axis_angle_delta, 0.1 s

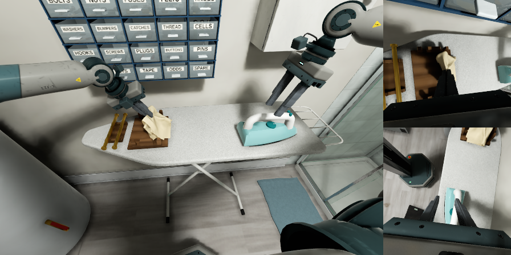R 454 -431 1097, 5 26 -96, 98 -19 0, 50. L 677 -4 991, 18 -42 -89, -18 -90 39, 2. Base. Camera 133 -27 1423, 68 -21 -71, -30 -95 0

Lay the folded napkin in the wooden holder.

right position: 0.0 0.0 0.0
left position: 0.7 3.4 -3.3; rotation: -0.98 0.18 0.00 7.5; gripper: 0.0
base: 0.0 0.0 0.0
